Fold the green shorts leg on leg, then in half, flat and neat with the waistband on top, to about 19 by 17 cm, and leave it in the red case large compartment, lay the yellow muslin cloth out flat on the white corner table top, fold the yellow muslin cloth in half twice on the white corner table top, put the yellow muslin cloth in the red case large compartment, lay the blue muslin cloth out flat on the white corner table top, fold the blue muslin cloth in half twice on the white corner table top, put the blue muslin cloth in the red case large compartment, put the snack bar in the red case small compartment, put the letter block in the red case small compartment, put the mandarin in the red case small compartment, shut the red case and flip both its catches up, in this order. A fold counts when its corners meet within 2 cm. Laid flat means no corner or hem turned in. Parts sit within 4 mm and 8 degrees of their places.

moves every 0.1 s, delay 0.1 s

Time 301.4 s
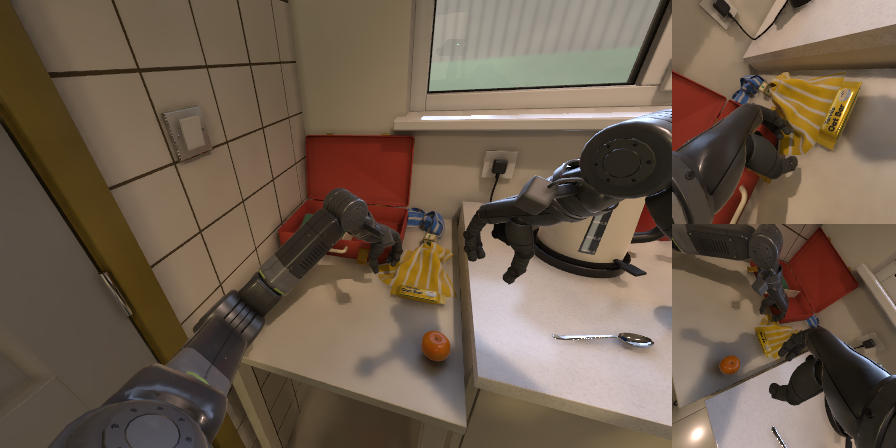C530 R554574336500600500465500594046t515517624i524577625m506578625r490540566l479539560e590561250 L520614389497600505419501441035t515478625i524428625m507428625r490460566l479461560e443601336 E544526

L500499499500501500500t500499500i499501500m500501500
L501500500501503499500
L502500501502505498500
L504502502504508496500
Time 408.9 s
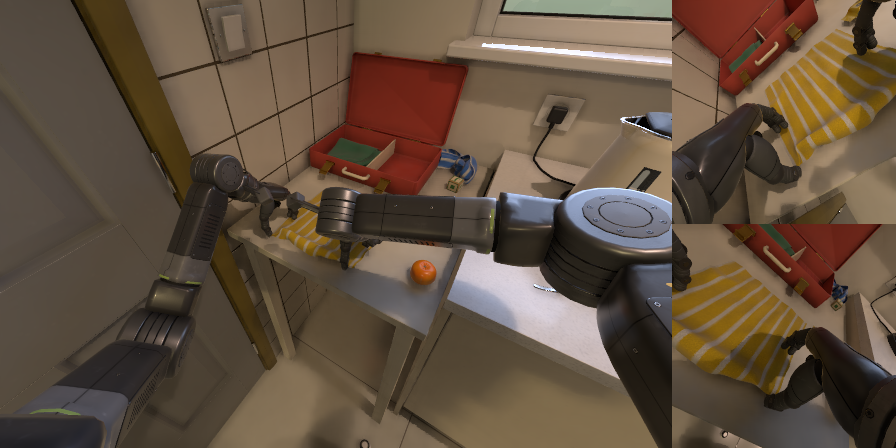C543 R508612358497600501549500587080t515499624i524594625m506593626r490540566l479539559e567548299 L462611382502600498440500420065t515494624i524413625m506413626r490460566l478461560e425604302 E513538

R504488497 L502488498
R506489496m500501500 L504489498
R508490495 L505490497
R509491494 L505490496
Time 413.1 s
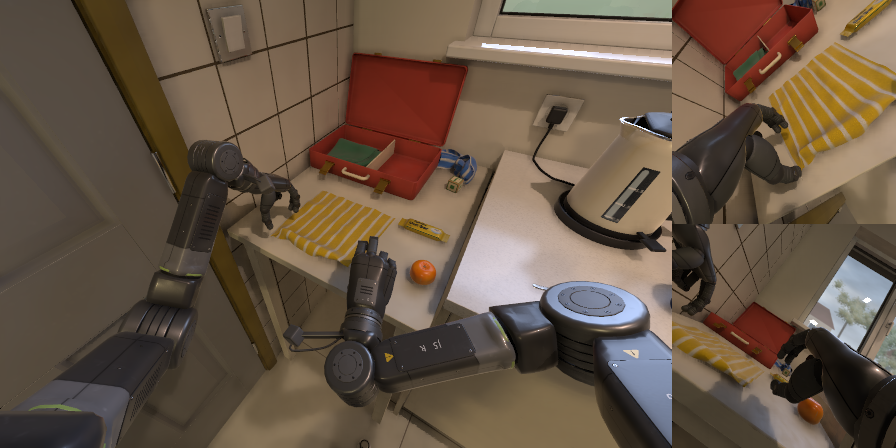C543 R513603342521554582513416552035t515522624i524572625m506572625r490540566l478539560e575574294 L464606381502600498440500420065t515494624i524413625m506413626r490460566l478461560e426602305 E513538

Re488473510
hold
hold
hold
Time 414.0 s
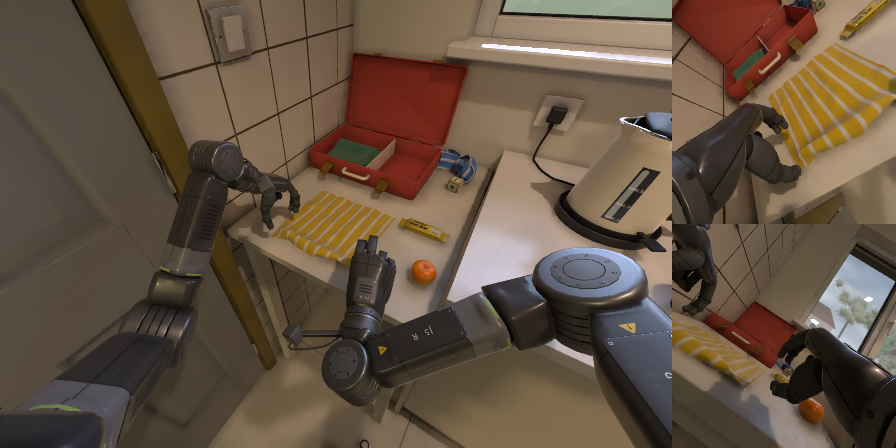C543 R513603343520556580514417555046t515516624i524578625m506578625r490540566l478539560e572567296 L465606381502600498439500420056t515489624i524417625m506417625r490460566l478461560e426602305 E513538

R498495509488500504500t500488500e512510494 L507498497501505500500t500496500i500505500m500505500
R498495510486500504500e511511494 L508499497500505499500t500497500i500505500m500505500
R498495512485500504500e508505497 L508500497500505499500t500496500i500502500m500501500l500500499
R498496512485500504500e505499499 L507499498501506499500t500499500i500501500m500501500
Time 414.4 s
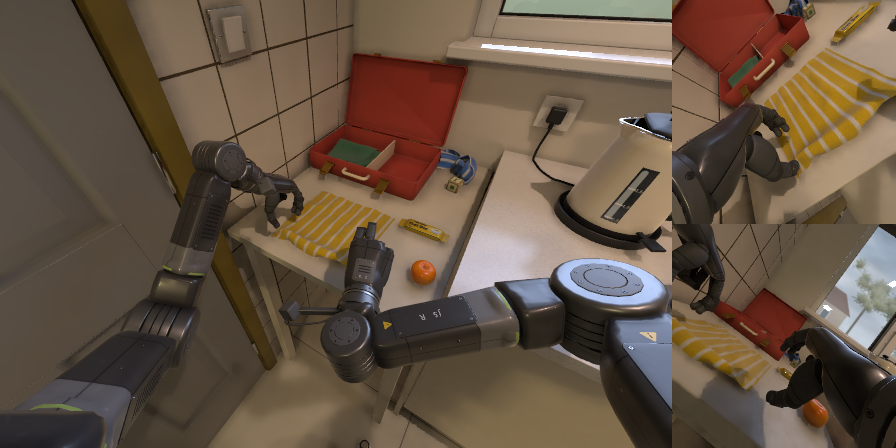C543 R512608344517572568518430569069t515505624i524589625m506589625r490540566l478539560e578576291 L468612376503600498435501424046t515484624i524422625m506422625r490460566l478461560e428608301 E513538

R498496512485500505500e503495501 L507499498501506500500t500497500i500503500m500502500
R498496512485500505500e501494501 L507499497500506500500t500491499i500506499m500506499r500499498l501499498
R498497512485500505500e500495501 L507500497500506499500t500501500i500500499m500501500r500500501l501500501
R498497512485500505500e498494501 L506499497500506499500t500503500i500498500m500498500r500500501
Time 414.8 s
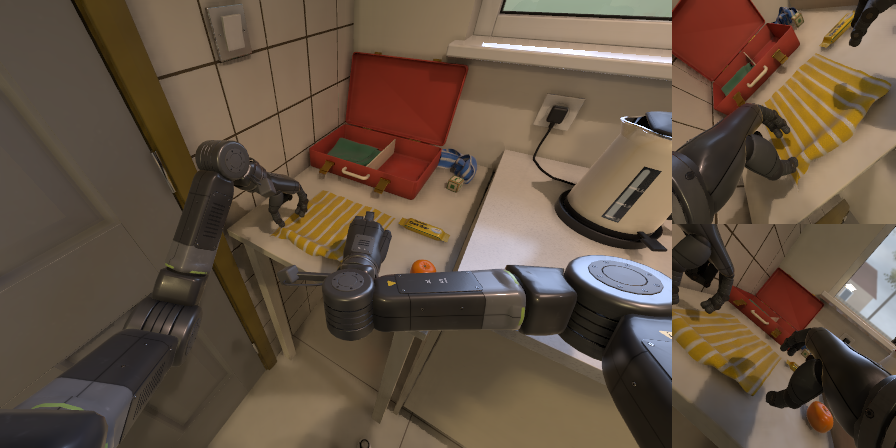C543 R511602352512585551522448582070t515504624i524589625m506589625r490540566l478539560e577568295 L470606379503600499428501431037t515479624i524426625m506426625r490460565l479461558e428601305 E513538

R497498512485500505500e497494502 L506500497500505500500l500500501
R497499512485500505500e496490504 L505501497500504500500
R498501512485500505500e496491504 L505502497
R498504512485500505500e495495502 L505503497
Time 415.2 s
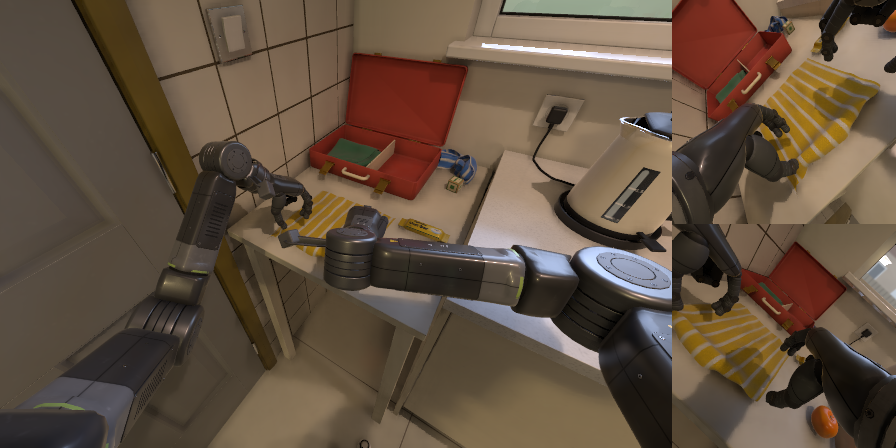C543 R509603357506595531525468591070t515504624i524589625m506589625r490540566l478539560e576565296 L472607379504600498424502435045t515483624i524423625m506423625r490460566l479461559e428602306 E513538

R498508512485500505500 L505503497
R498512511486500505500 L504504497
R499513510487499504500 L503505496
R499510508490499504500 L502504497
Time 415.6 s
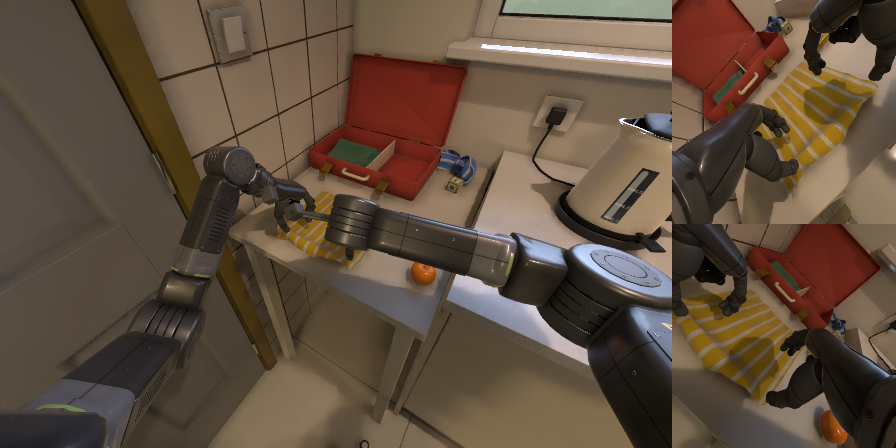C543 R508614357500599511526489596070t515504624i524589625m506589625r490540566l478539560e574572293 L474615374504600498425502434045t515483624i524423625m506423625r490460566l479461559e430609300 E513538

R500508505493500503500 L502503498
R500504502496500502500
hold
hold
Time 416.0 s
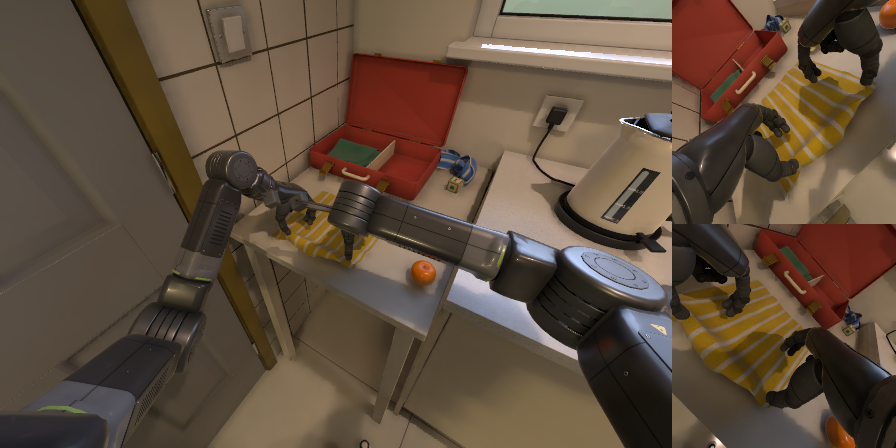C543 R508616359497600504526497597070t515504624i524589625m506589625r490540566l478539560e572573293 L474616374504600498424502434045t515483624i524423625m506423625r490460566l479461559e430609300 E513538

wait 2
R501500499 L501500498
R501501499 L501501498
R500502499 L500502498
R500502499500501499500 L500502499501500500500
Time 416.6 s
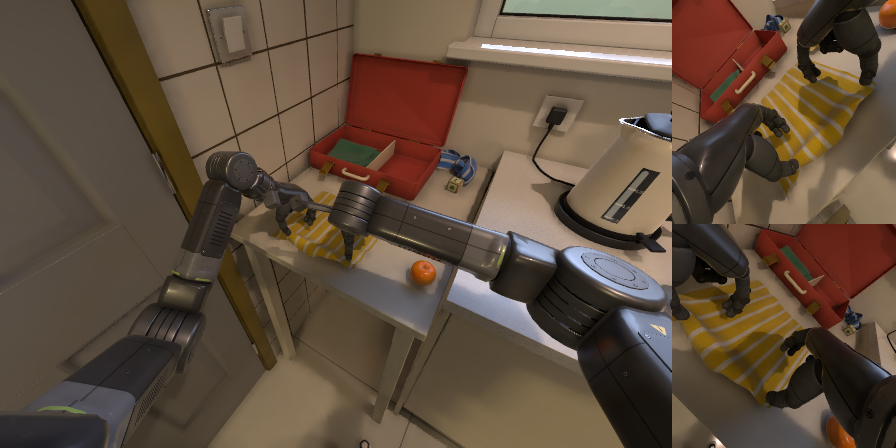C543 R508617359497600504526497597070t515504624i524589625m506589625r490540566l478539560e572573293 L475617374504600498425502434045t515483624i524423625m506423625r490460566l479461559e430610299 E513538

R500503499 L500502499
R501503499 L500502498
R501503499 L501503498
R501499499 L501499499
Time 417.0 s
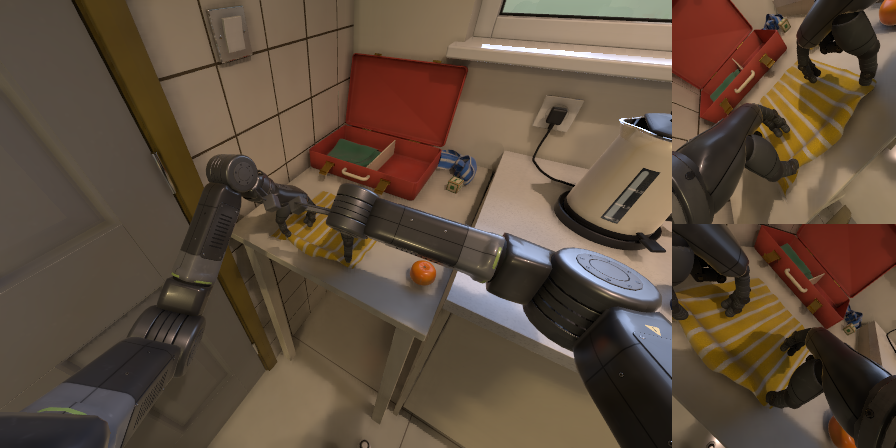C543 R508618359498600504526497596070t515504624i524589625m506589625r490540566l478539560e572574293 L474618373504600499425502434045t515483624i524423625m506423625r490460566l479461559e429610298 E513538

L501498499
hold
hold
hold
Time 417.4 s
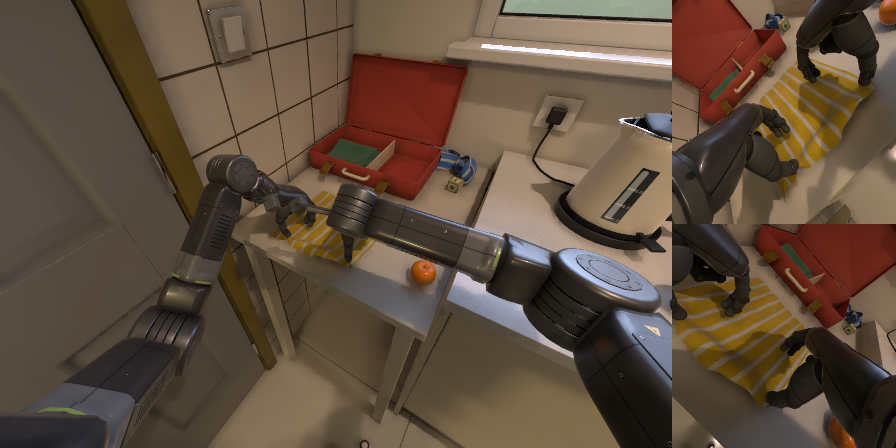C543 R508618359498600504526497596070t515504624i524589625m506589625r490540566l478539560e572574293 L474618373504600499425502434045t515483624i524423625m506423625r490460566l479461559e429610299 E513538

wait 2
L501499499
R501500499 L501500499
R501502499 L501502499
R501503499 L501502499
R500502499 L501502499
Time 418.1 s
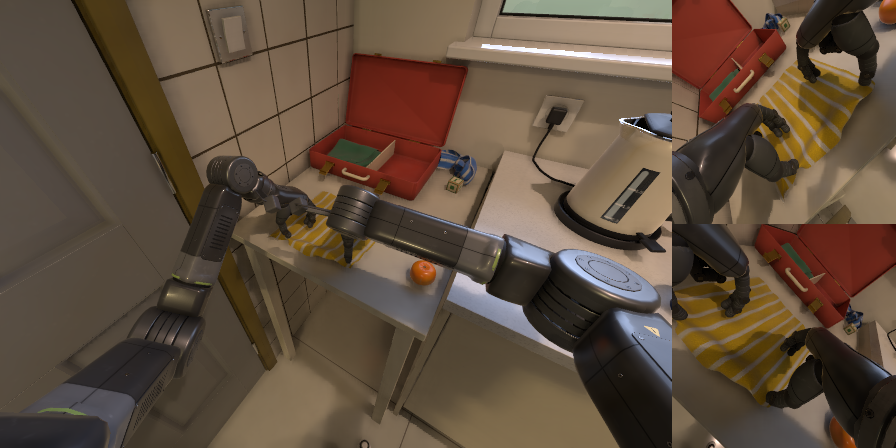C543 R508619359498600504526497596070t515504624i524589625m506589625r490540566l478539560e572574293 L474619374504600499425502434045t515483624i524423625m506423625r490460566l479461559e429611298 E513538

R500501499 L501501499i500499500
R500502498t500497500i500503500m500503500 L500502498t500501500i500498500m500499500
R500502497t500501500i500500501m500500501 L500502498i500499500
R500502496t500496500i500505500m500504500 L499502498t500503500i500498500m500498500
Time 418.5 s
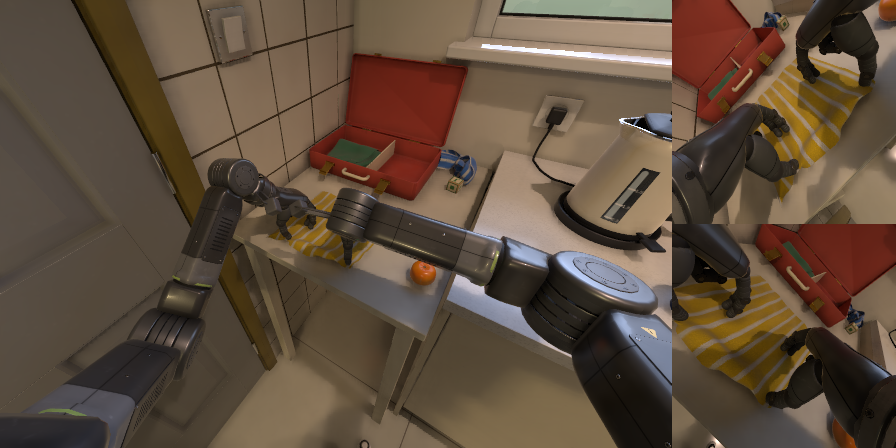C543 R508620359498600504526497596073t515503624i524591625m506591625r490540566l478539560e571575293 L474620373504600499424502434046t515484624i524422625m506422625r490460566l479461559e429611298 E513538

R500501496t500499500i500501500m500501500 L499501498t500501500i500499500m500499500
R500501496t500494500i500506500m500506500 L499502497t500504500i500497500m500497500
R500502496t500497500i500501500m500501500 L500502497t500501500i500499500m500499500
R500502496t500492500i500505500m500505500 L499503497t500506500i500497500m500497500
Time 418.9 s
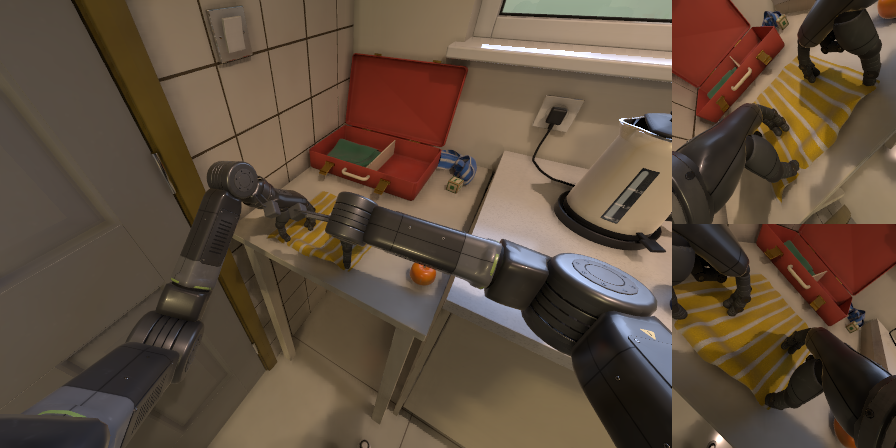C543 R507621358498600504526497596080t515500625i524595626m506595626r490540566l478539560e572575293 L474621373504600499425502434050t515485624i524420625m506420625r490460566l479461559e429612297 E513538

R500502496i500502500m500501500 Lt500504500i500500501m500500501
R500502496t500490499i500506500m500506500 L499503498t501509500i500496500m500496500
R500502496t500492498i500503500m500503500 L499503498t501506501i500501500m500501500
R500502495t500490497i500505499m500507500 L498502497t501512501i500496500m500496500
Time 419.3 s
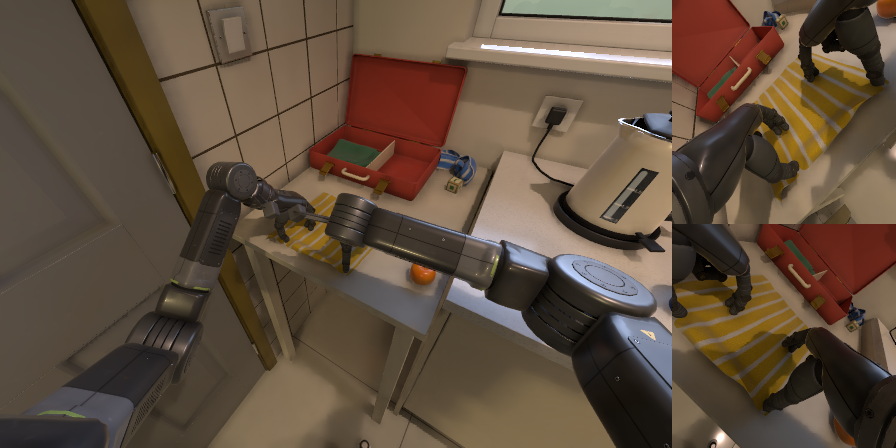C542 R505616356498600503527497596094t515491624i524601626m506600626r490540566l478539560e570570292 L472615372504600499424502435054t515487624i524418625m506417625r490460566l479461559e426606296 E513538

R500502495 Lt500512500
Rt499495498 L498503497t500511500
R500501498
Rt499499499 L499502498t499506500
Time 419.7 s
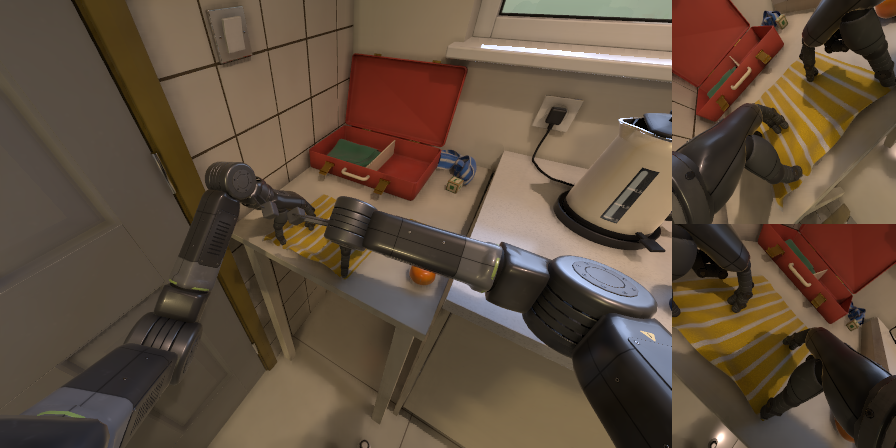C542 R505616355498600504527497596096t516485622i524605625m506604626r490540566l478539560e570571292 L471615371503600499424502435065t516495625i524415626m506414625r490460566l479461559e426606296 E513538

Rt498501500 Lt499501500m500501500
R500502499 Lt499491500i500503500m500504499r500500499l500500499
Rt499503500 Lt499484500i499506500m500507499r500500497l500500497
Rt499504501 Lt499481499i499508500m500508499
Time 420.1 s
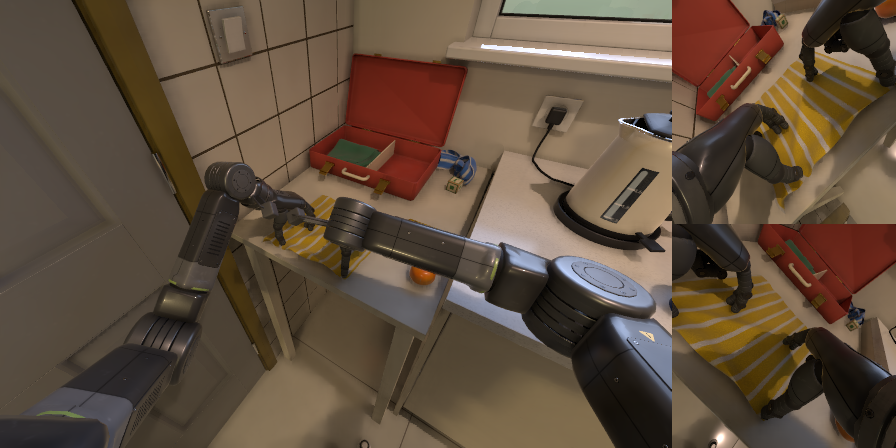C542 R505616355498600504527497596096t515486622i524605625m506605625r490540566l478539560e570571292 L471615371503600499424502435058t516491625i524418626m506418625r490460565l479461558e426606296 E513538

Rt499505501 Li500506499m500506499r500500497l501499497
Rt500506502 Lt499508500i501494500m500493501r500500502l500500502
Rt500507502m501500500 Lt499514500r500500502l500501502
Rt501507501 Lt499516500l500501502
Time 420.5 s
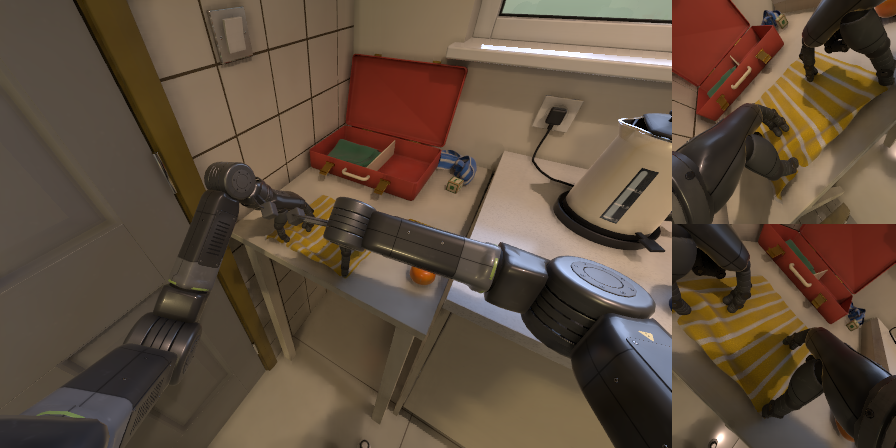C542 R505616355498600504527497596096t515488622i524605625m506605625r490540566l478539560e570571292 L471615372504600499424502435055t515486625i524416626m506416625r491460565l479461558e426606296 E513538

Rt500506501 Lt499513499r500500502l500500502
Lt500510499
Rm500499500
Rt500504501 Lt500504500
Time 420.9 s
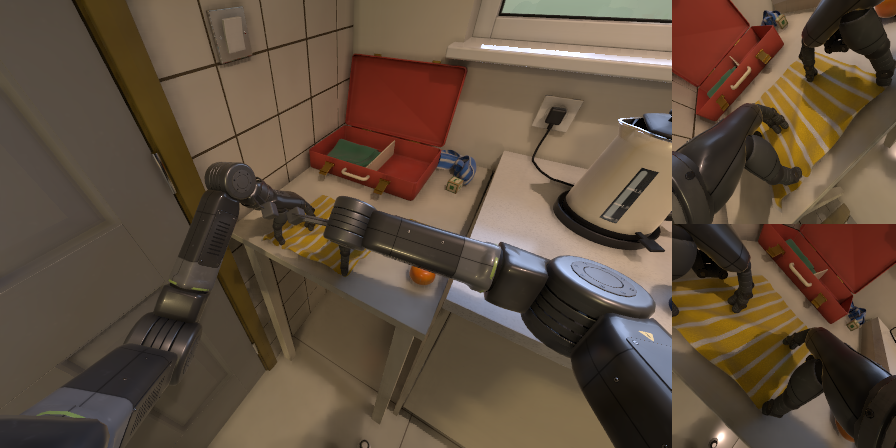C542 R505616355498600503527497596096t515490622i524605625m507605625r490540566l478539560e570571292 L471616372503600499424502435067t515496624i524415626m506414625r491460566l479461560e426607296 E513538

Lt499502500
Lt499501500
Lt499501500
L500502499t499500501
Lt499499501
Lt499499500
Lt499498500
hold
Lt499497500
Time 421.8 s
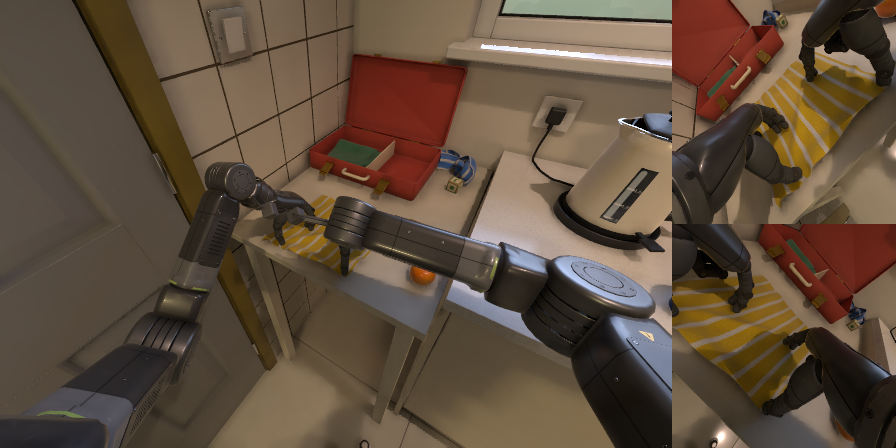C542 R505616355498600503527497596096t515491623i524605625m506604625r490540566l478539560e570571292 L471615371503600499424502435065t515494624i524415626m506414625r491460566l479461560e426606296 E513538

hold
Lt498496500
Rm499499500
Lt498495500
hold
hold
Lt499495500
R502502499
Lt499495500
Lt499495500
Rm501500500
hold
hold
hold
Rt499503500 Lt499495501
Rm500500501
Rt499503501
Rt499503501
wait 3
Rt499502500m499500500
Lt499496499
hold
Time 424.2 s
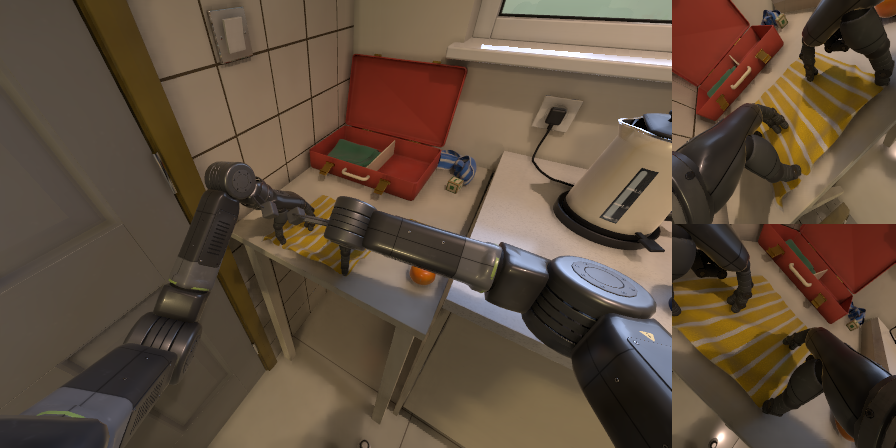C542 R505616355498600504527497596096t515492623i524605625m506604626r490540566l478539560e570571292 L471616372503600499424502435062t515491624i524415626m506414625r491460566l479461560e426606297 E513538

Rm500500499
hold
Lt499497500
hold
hold
Lt499498500
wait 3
Lt499498501
Rm500500501
hold
hold
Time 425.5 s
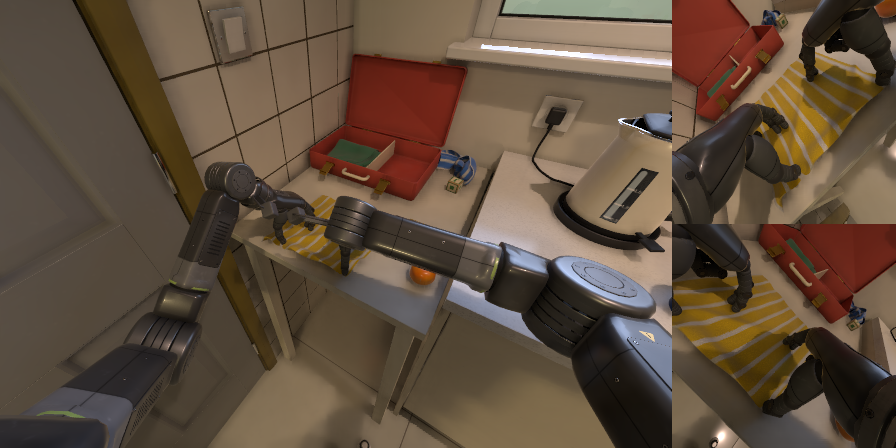C542 R505616355497600503527498596096t515492623i524605625m506604625r490540566l478539560e570571292 L471615372503600499424502435062t515492625i524415626m506414625r491460566l479461560e426606296 E513538

Lt499499500
hold
R501499499 L501499499t500499500
R501494499m500501500 L501494499
R501488500 L501489499
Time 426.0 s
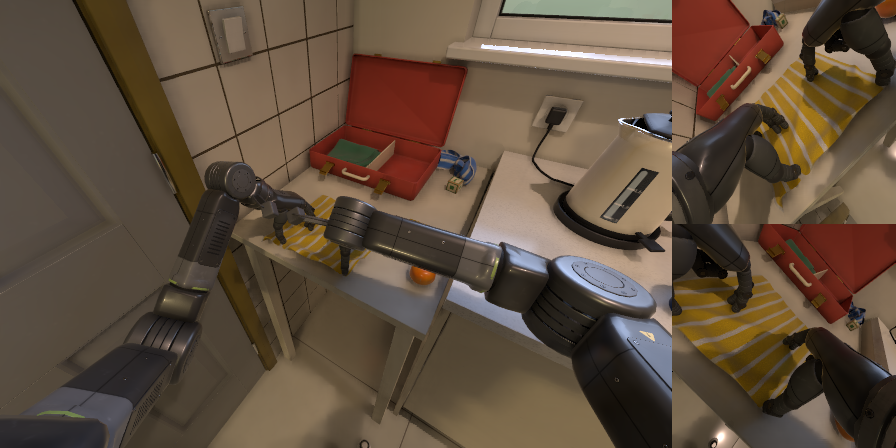C542 R505615355498600503527497596096t515493623i524605625m506604626r490540566l478539560e570571292 L471615372503600499424502435061t515491625i524415626m506414625r491460566l479461560e426606297 E513538

R501483499500501500500t499503502i500498500 L500483498501500499500m500501500
R503483500498503501500t500513503i500493501m500494500 L501483496504499496500t500495500i500505500m500507500
R505485502496507501500t500516501i500488500m500489499 L502485494508497493500t500489500i500511500m500512500
R509488507495509501500t501510500i500488500m500489500 L504489492510496491500i500511500m500512500
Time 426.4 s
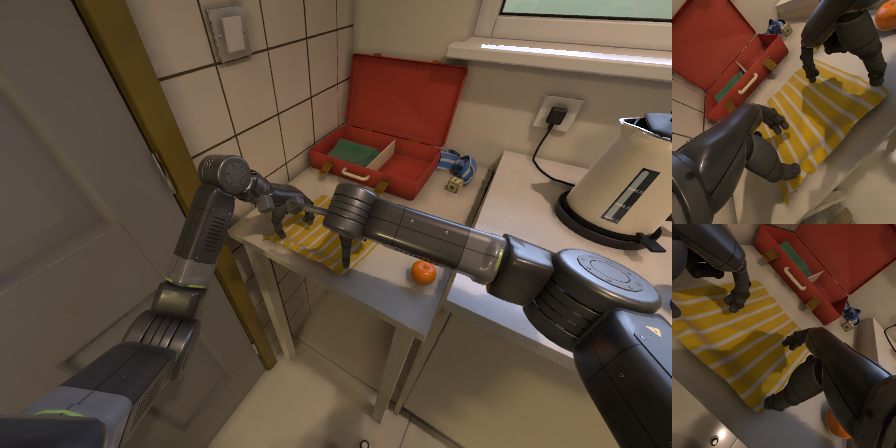C543 R508615356497600501531500595078t515505625i524596626m506598625r490540566l478539560e571573293 L473615371509600504426509433050t515486625i524420626m506421626r491460566l479461560e427612296 E513538

R511489510495509501500t500506499i500489500m500488500 L506490490510496491500t500497500i500505500m500506500
R514490512495509502500t500508499i500488500m500488500 L508491488510496491500t500497500i500504500m500503500
R515492513494510502500t500510500i500488500m500488500 L510493487510496491500t500498499i499503499m500502499r500500499l500500499
R514494515494510501500t500510500i500488500m500488500 L511495486510496491500t500500499i500502500m500501500
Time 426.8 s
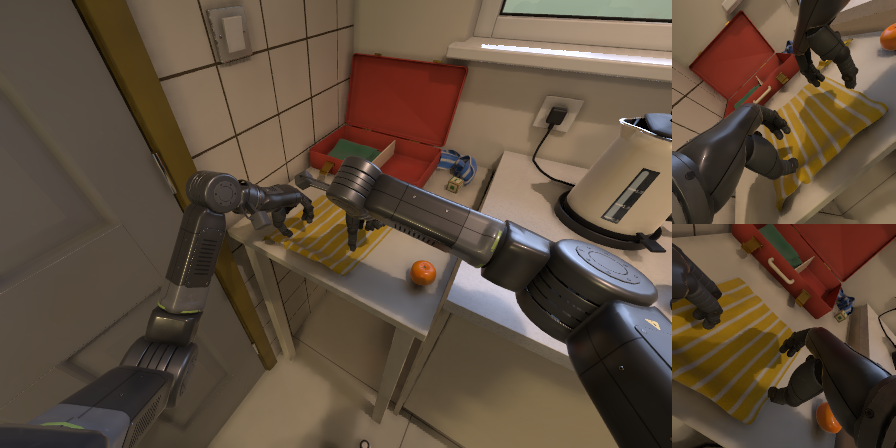C543 R513611361494600494543508590052t515515624i524580625m506583625r490540566l478539560e569570295 L477611368520596519432528432037t515480625i524428626m506428625r491460566l479461560e427620287 E513538

R512495515495509501500t500507500i500495500m500488500e488486504 L511496486510496491500t500499500
R510497515496507501500t500502500i500495500m500495500e490483504 L512498485508496493500t500499500
R508499515498504500500t500502500m500496500e491483503 L514499486505498496500t500498500l500500501
R507501515t500503499i500496499r500500499l500500499e490486503 L517500485
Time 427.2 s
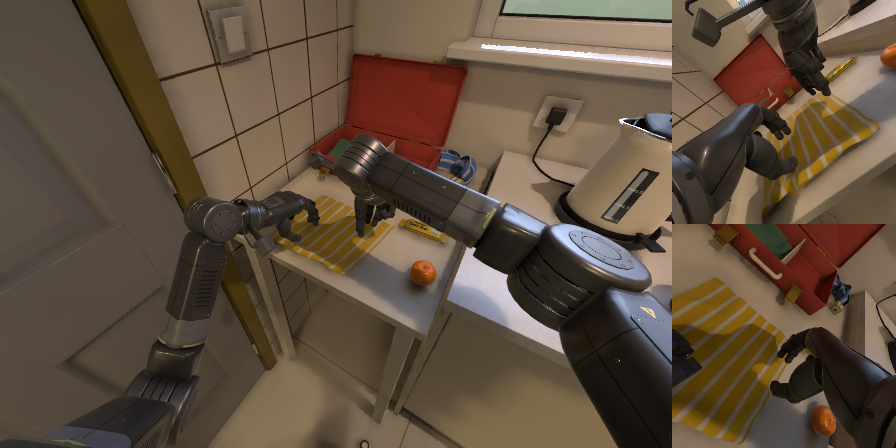C543 R516611367493599488552514584037t515521625i524572626m506573625r490540566l478539560e564565296 L482610363528591531439542433036t515479624i524428626m506429625r491460566l478461559e430626278 E513538

R507501516t500499500i500499500m500499500r499500500l501500500e490490502 L519500485
R506502515t500500501 L520501484500500500500
R505503514t500500501 L521502485
R505505511t500501500 L520502486
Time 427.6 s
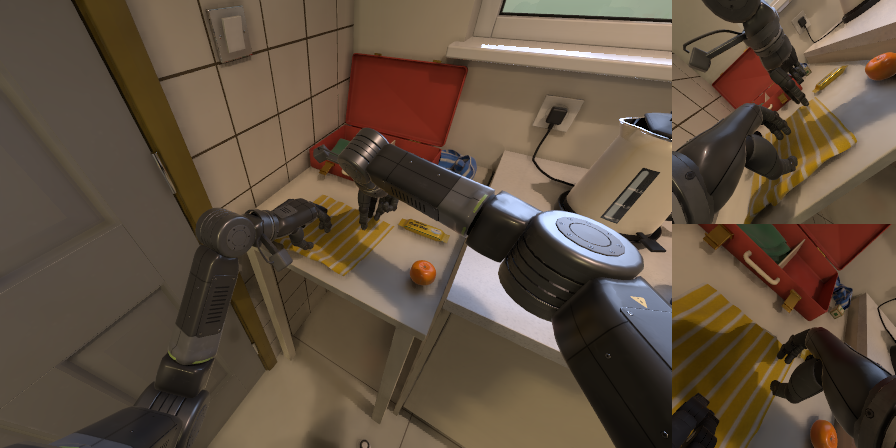C543 R519612374493599488552514584035t515521625i524571625m506572625r489540566l479539560e560562297 L489611357529591531439542433035t515479624i524428626m506429625r491460566l478461560e434628275 E513538

R504507508r501500500 L519503486
R504508506 L517506487e497502494
R503509505 L516509489e494502494
R503509503 L512510492
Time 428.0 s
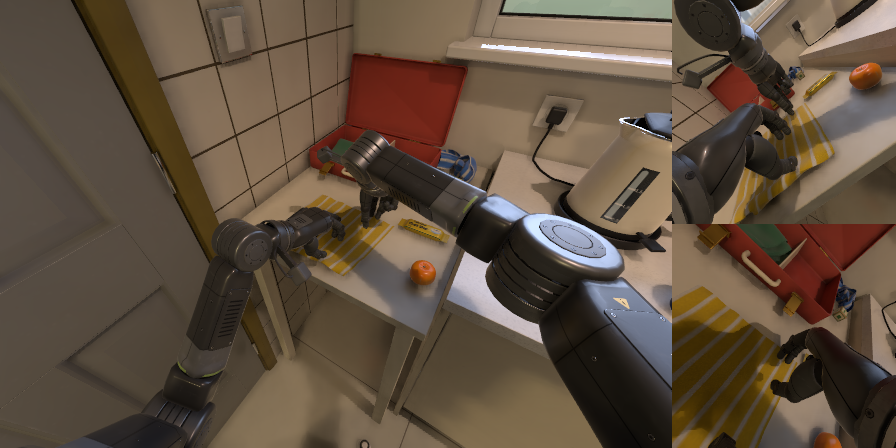C542 R518610376493599488552514584035t515522625i524571626m506572625r490540566l479539560e555558296 L494608352528591531439542433035t515479624i524428626m506429625r491460566l478461560e432624272 E513538

R503508501 L510509493
R502504500 L506505495
R502502499 L503501497
L501499499
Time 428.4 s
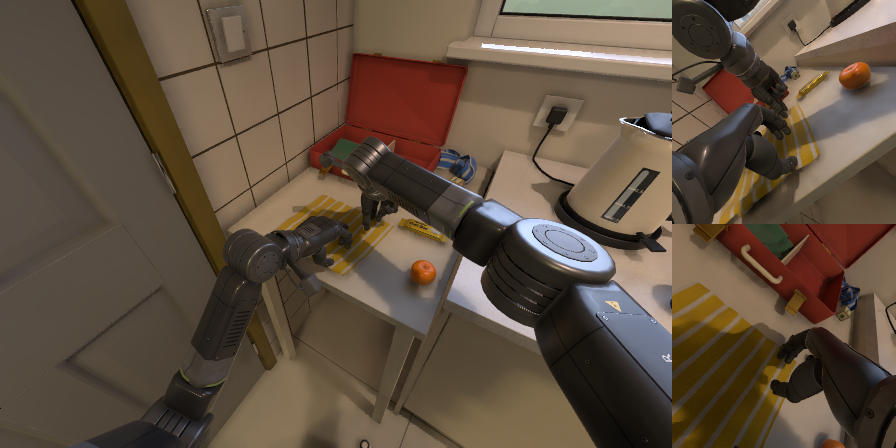C543 R520618378493599488552514584035t515522625i524571626m506572625r490540566l479539560e556564297 L498616351529591531439542433035t515479624i524428626m506429625r491460566l478461560e435631270 E513538

hold
hold
hold
R500499499500501501500 L501499499
R500500499 L501500499
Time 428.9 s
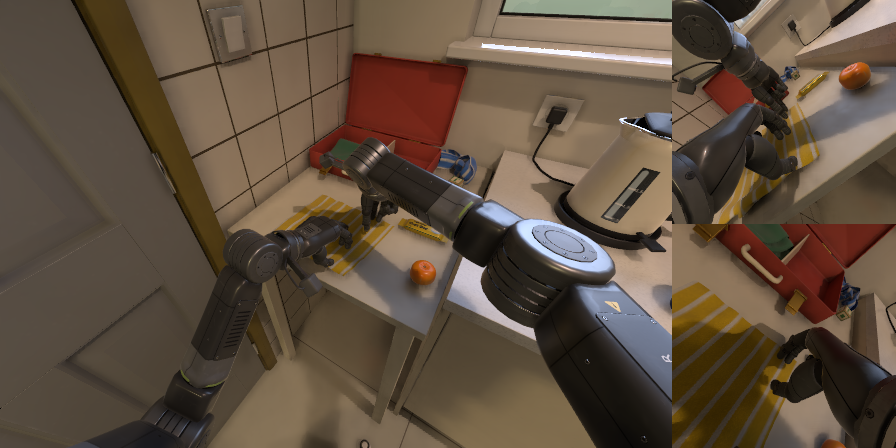C543 R520618378493599488552514584035t515522625i524571626m506572625r490540566l479539560e556565297 L499616351529591531439542433035t515479624i524428626m506429625r491460566l478461560e435631270 E513538

R500501498 L501502499
R500502498 L501503499
R500503499 L501503499
R500503499 L500503499
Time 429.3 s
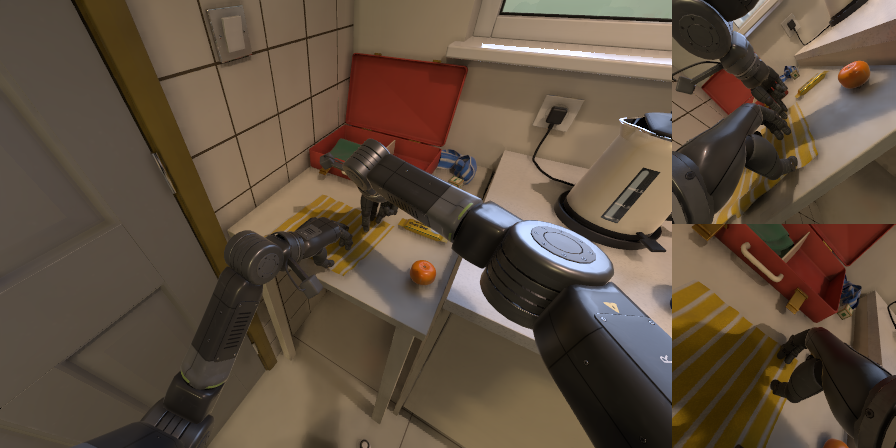C543 R520619378492599488553514584035t515522625i524571626m506572625r490540566l479539560e556565297 L499618351529591531439542433035t515479624i524428626m506429625r491460566l478461560e435631269 E513538

R501502499 L500503499
R501502499 L500503499
R501502499
R501499499 L501499499
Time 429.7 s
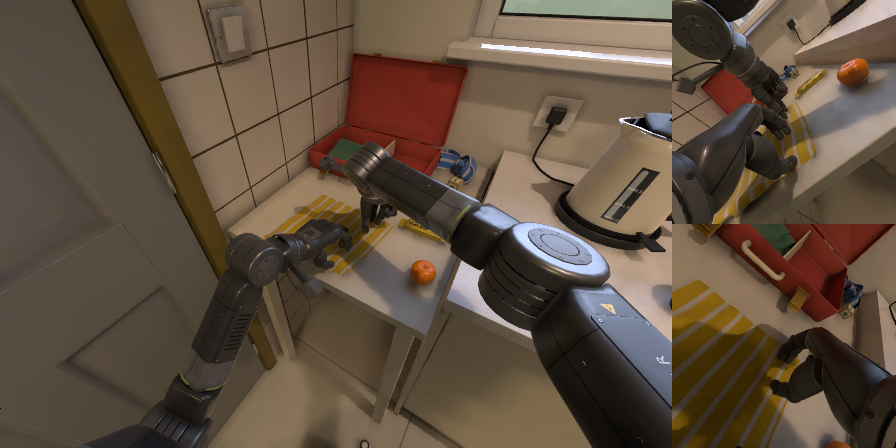C543 R520620378492599488553514584034t515522625i524571625m506572625r490540566l479539560e556566297 L499619351529590531439543433034t515477624i524428626m506429625r491460566l478461560e435631269 E513538

L501498500
Lt500502501
hold
hold
Ri499501500
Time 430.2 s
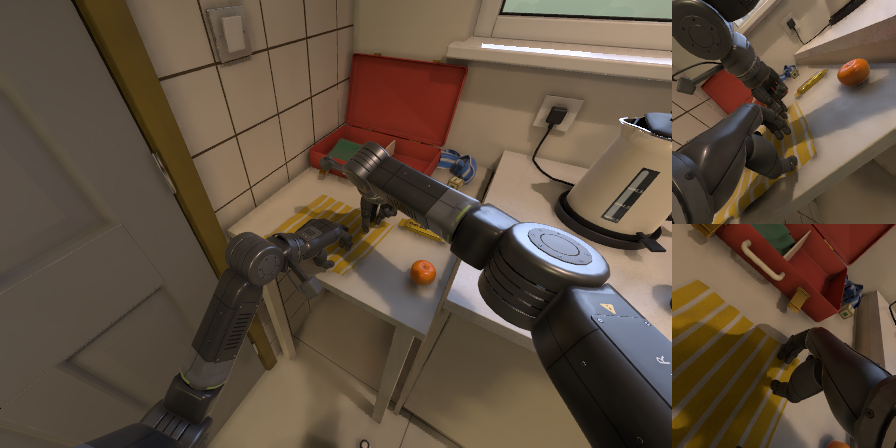C543 R520620378492599488553514584034t515522625i523571625m506572625r490540566l479539560e556566297 L499618351529591531439542433034t515478625i524428626m506429626r491460566l478461560e435631269 E513538

hold
L501500499
R500500498i500501500
R500501498 L501501499t500502500
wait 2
R501502499i501500500m500499500
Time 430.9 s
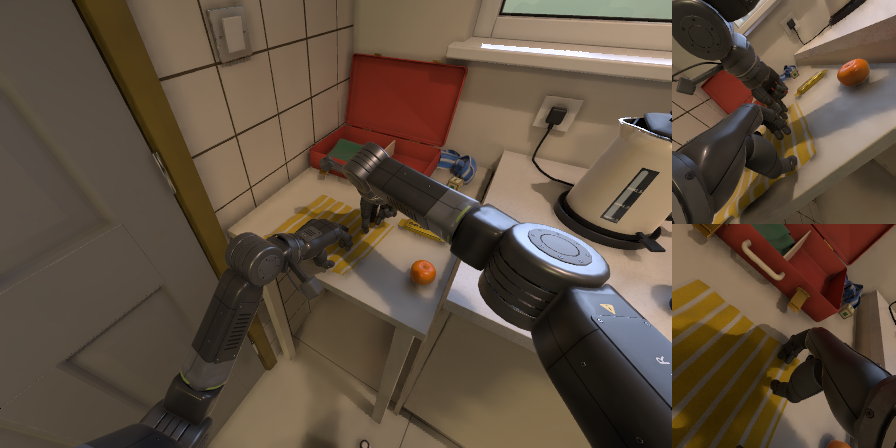C542 R518615377492599488553514584034t515522625i524571625m506571625r490540566l479539560e554560296 L497613350529591531439542433034t515477624i524428626m506429625r491460566l478461560e433626269 E513538

hold
R500501498 Lt501503500
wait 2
R500501499i500501501
hold
R500501500m500501500 Lt501503501
R501501500
R501501501500500500500 L501501500
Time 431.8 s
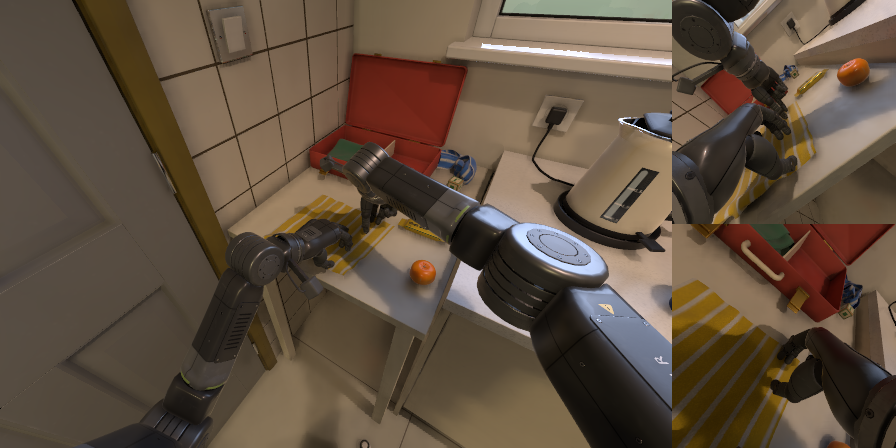C542 R519615377492599488553514584033t515522625i523570625m506571625r490540566l479539560e553560296 L497613350529591531439542433034t515478624i524428626m506429625r491460566l478461560e433626269 E513538

R501501502
R501501503i501504500 L501501499
R502501503 L501500499
R502501503i501505501
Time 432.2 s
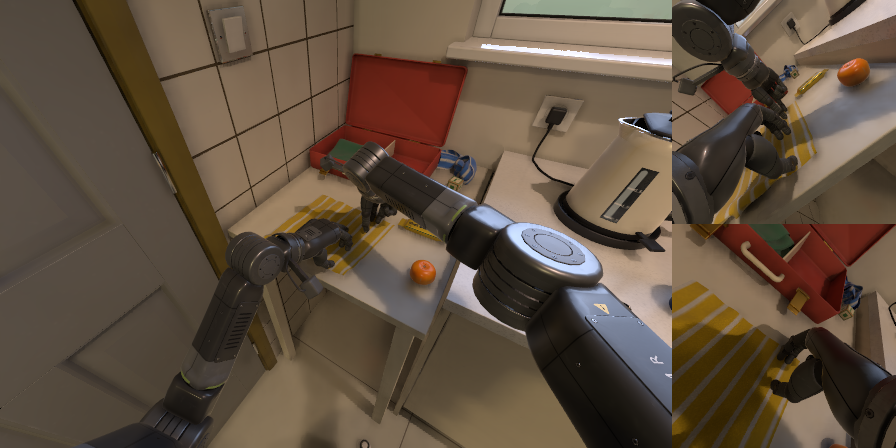C542 R519615379492599489553514584033t515522625i524569625m506571625r490540566l479539560e552560296 L497613351529591531439542433034t515478624i524428626m506429625r491460566l478461560e433626269 E513538

R502501503 L501501500
R502501503i501505501 L501501499t500504501
R502501503i501506501m500501501 L501501499
R502501504i501507501
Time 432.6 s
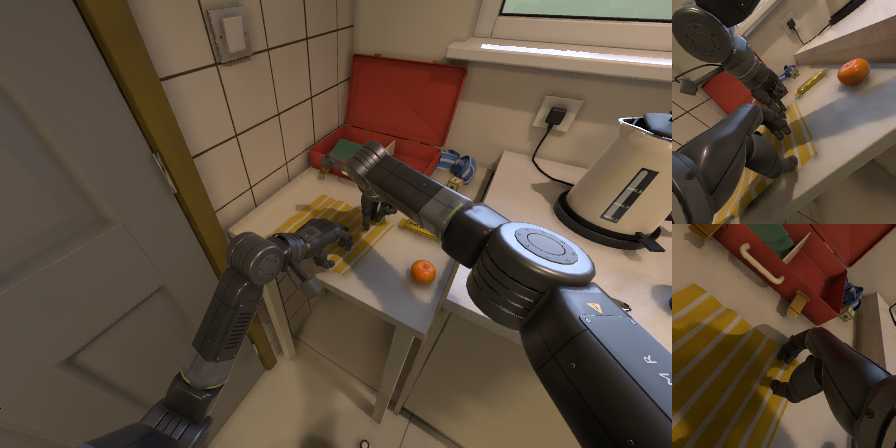C542 R519615380492599489553514584032t515522625i524569625m506570625r490540566l479539560e550560296 L497613351529591531439542433034t515478625i524428626m506429625r491460566l478461560e433626269 E513538

R503501504
R503501504i501508501 Lt501504500
R503501504m501503501
R503501504i501509501 Lt500505500
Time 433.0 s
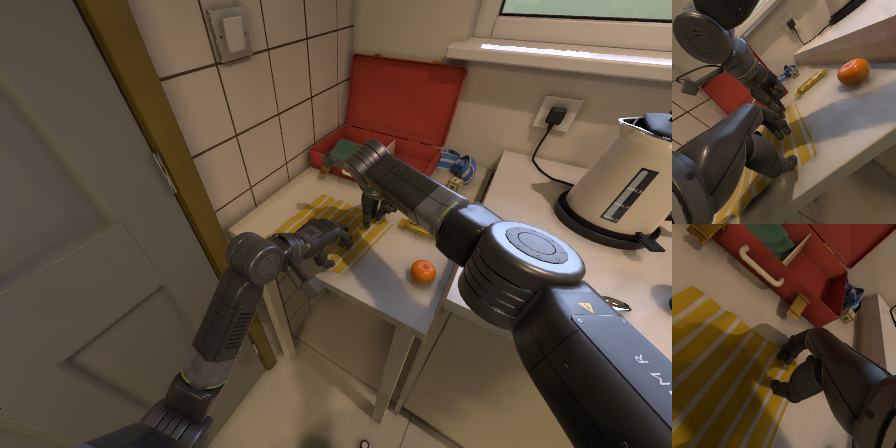C542 R519615382492599489553514584032t515522625i524569625m506570625r490540566l479539560e547559296 L497613351529591531439542433033t515477624i524428626m506429625r491460566l478461560e433626269 E513538

R503502503
R503501503m500504501
R503501503i501509502 L501501499t500506501
R503501503i501509502
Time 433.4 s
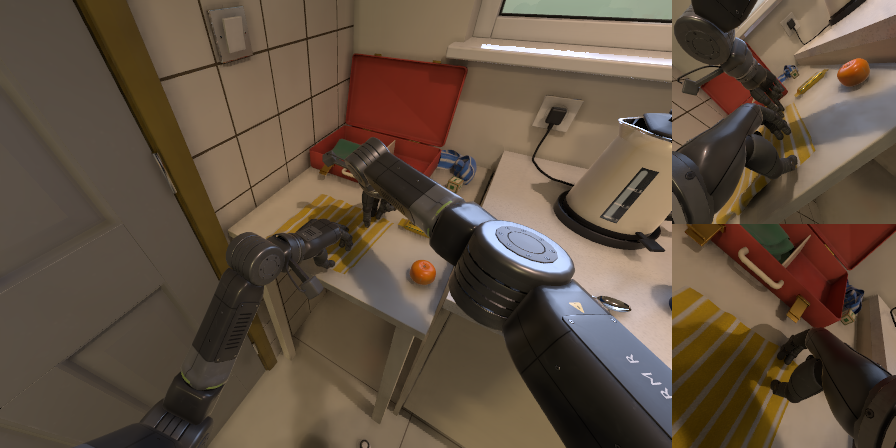C542 R520615383492599489553514584033t515522625i524570625m507571625r490540566l479539560e544559296 L497613351529590531439543433034t515477624i524428626m506429625r491460566l478461560e433626269 E513538

Rm500504501
Ri501510501 Lt500507501
hold
Ri501510501
Ri501510501m500502501
R503501500 L501500500t500508500
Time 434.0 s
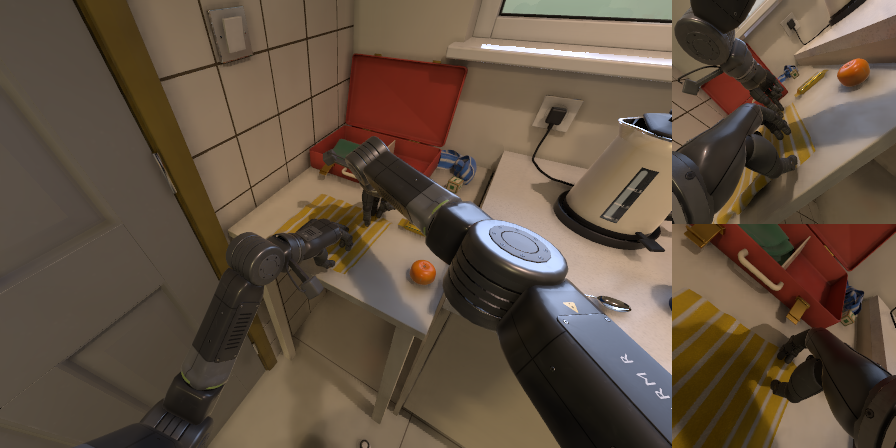C542 R520615384492599489553514584034t515522625i523571625m506572625r490540566l479539560e542559295 L497613351529590531439543433034t515477624i524428626m506429625r491460566l478461560e433626269 E513538

R503496499 L501496500
R502491499 L501491499t500508500
R501485498m499500500 L501485499
R499481496i500495499m500498499 L500481499500500501500t500498500
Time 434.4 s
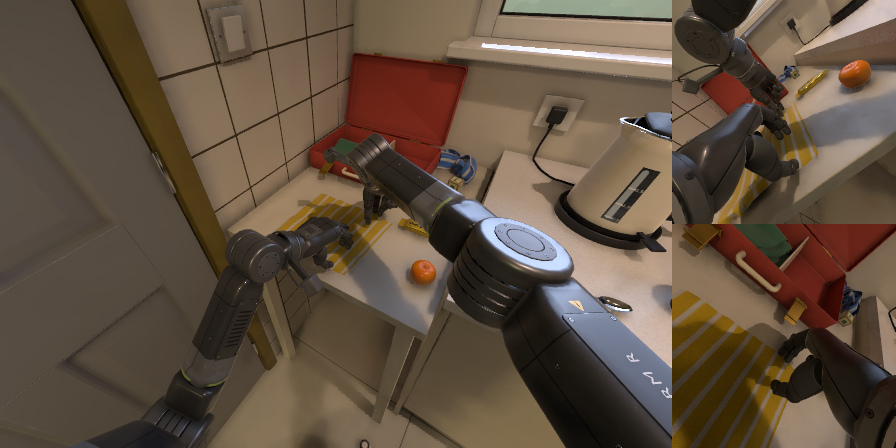C543 R521611388492599488553514583040t515522625i524580626m506573626r490540566l479539560e545557300 L498609355529591531439542433041t515485624i524428626m506429626r491460566l478461560e434625275 E513538

R500482494501500500500i499492499 L498483501498499502500t500495500
R501486494502499500500i499493499 L497487505497499503500t500494500
R502489493502498499500 L493490510496499504500
R502490492502498499500 L489491514496499504500
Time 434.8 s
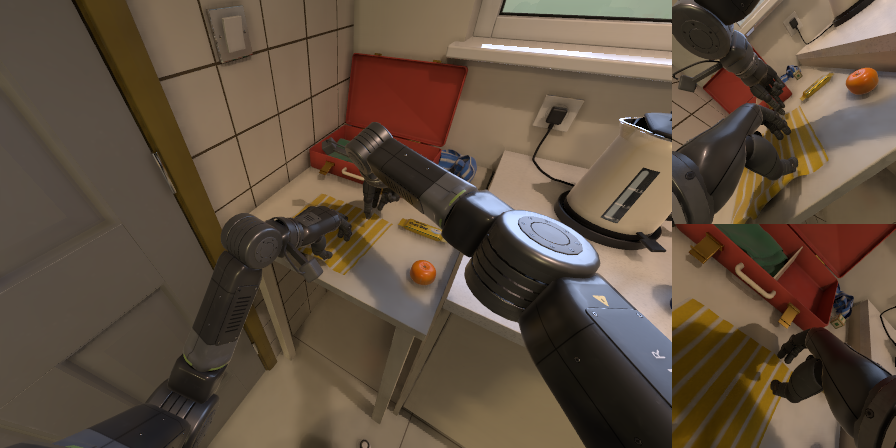C543 R522612383493599490552512585035t515522625i524572625m506572625r490540566l479539560e553561297 L497611354525593528438537431036t515479624i524428626m506429625r491460566l478461560e436627278 E513538

R503490491502498499500 L486491518496499504500
R503491490502498499500 L484492520496499503500
R503492490502499499500 L484493522496499503500
R503493490502499499500 L483494524496499504500
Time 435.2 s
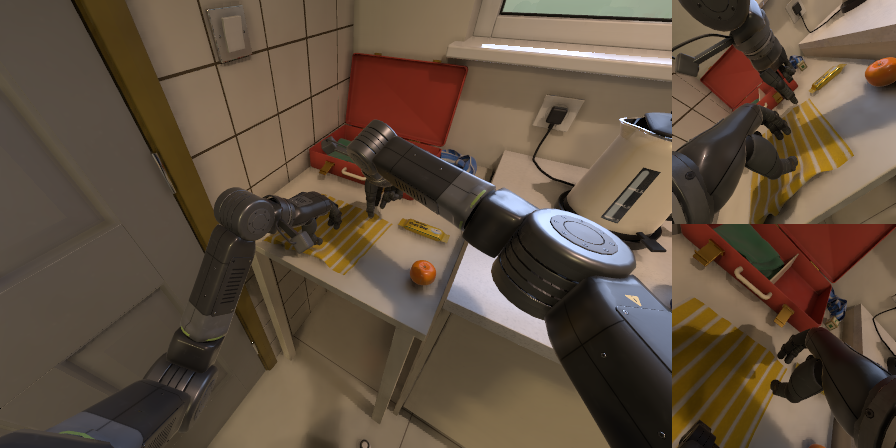C543 R523608379495600493550508586035t515522625i523572625m507572625r490540566l479539560e560561297 L491608361520595523438530428035t515479624i524428626m506429625r491460566l478461560e434622287 E513538

R503494490502498499500 L483494525496499504500
R503494490502498500500 L484495524496499504500
R502495490502498500500 L486495523496499504500
R501495491502499499500 L488495522496499504500
